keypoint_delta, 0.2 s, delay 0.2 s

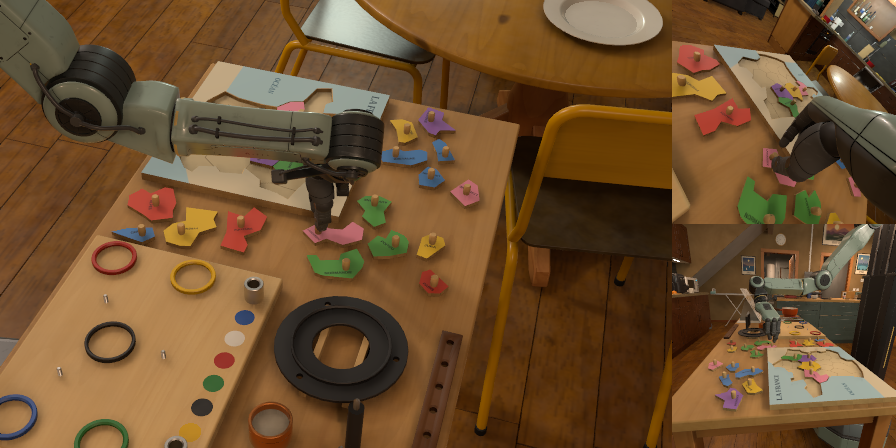R 15 968 1057, 0 100 0, -17 0 99, 9, tips 20 36 149, 21 76 150, 8 52 90, -14 48 79. Base. Camera 1019, 3 68 73, 100 -4 0

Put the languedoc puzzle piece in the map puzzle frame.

R500507500501500496500500505t500500500i500500500m500500500r500500499
